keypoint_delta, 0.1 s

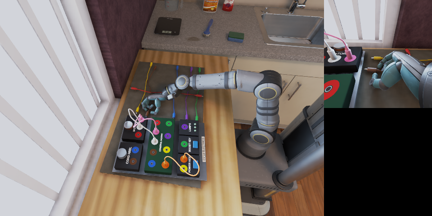R -67 712 522, -35 74 -57, -86 0 52, 10, tips 15 23 91, 14 56 91, 5 37 62. Base. Camera 1623, 0 79 61, 100 1 0

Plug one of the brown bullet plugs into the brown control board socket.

R503482505504500499497500503t500500500i500500500m500500500
